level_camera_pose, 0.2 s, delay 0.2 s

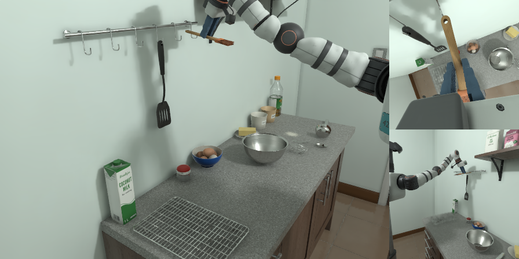R 33 88 1107, -37 85 38, 68 -3 73, 17. Camera 721, -1 38 93, 100 3 0
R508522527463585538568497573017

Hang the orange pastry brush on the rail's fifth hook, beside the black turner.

R504522532452579538562501579000
